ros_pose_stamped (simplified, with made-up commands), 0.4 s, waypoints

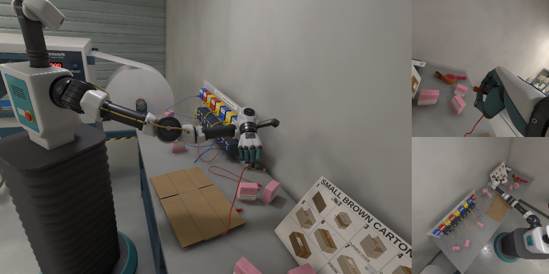R 180 -824 324, -40 -37 -84, -82 -26 51, 0, tips 18 36 106, 19 57 107, 7 43 65, -10 41 57, -20 38 54. Base. Camera -458 -947 764, 79 40 -47, 50 -86 9
pose: {position: {x: 0.1800, y: -0.8242, z: 0.3245}, orientation: {x: 0.792, y: -0.539, z: -0.065, w: 0.279}}
gripper: {position: 0.0000}
thumb: {thumb_x: 0.0183, thumb_y: 0.0362, thumb_z: 0.1055}
index: {index_x: 0.0186, index_y: 0.0567, index_z: 0.1072}
middle: {middle_x: 0.0068, middle_y: 0.0435, middle_z: 0.0645}
ring: {ring_x: -0.0096, ring_y: 0.0407, ring_z: 0.0573}
little: {little_x: -0.0205, little_y: 0.0381, little_z: 0.0541}
base: {forward: 0.0000, left: 0.0000, turn_left: 0.000}

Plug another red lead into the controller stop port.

pose: {position: {x: 0.1794, y: -0.8241, z: 0.3298}, orientation: {x: 0.792, y: -0.537, z: -0.067, w: 0.283}}
gripper: {position: 0.0006}
thumb: {thumb_x: 0.0216, thumb_y: 0.0617, thumb_z: 0.0872}
index: {index_x: 0.0249, index_y: 0.0322, index_z: 0.0884}
middle: {middle_x: 0.0067, middle_y: 0.0435, middle_z: 0.0644}
ring: {ring_x: -0.0098, ring_y: 0.0409, ring_z: 0.0569}
little: {little_x: -0.0201, little_y: 0.0376, little_z: 0.0548}
